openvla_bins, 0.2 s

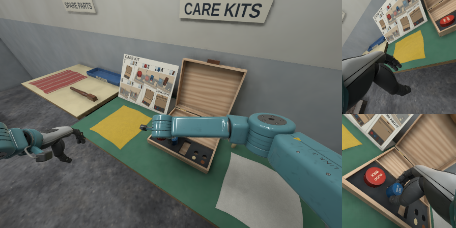R 13 116 588, 0 73 68, 50 -59 64, 37, tips 15 20 125, 23 73 125, 7 72 126. L -351 130 451, 0 74 68, 0 68 -74, 61, tips 15 -9 124, 24 -85 125, 6 -85 125. Base. Head 0 43. Camera 1335, 0 -74 -68

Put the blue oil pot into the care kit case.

128 128 128 128 128 128 114 128 124 128 128 132 128 128 132 128 128 128 128 128 128 128 164 128 128 128 128 128 128 128 128 128 128 128 128 128 128
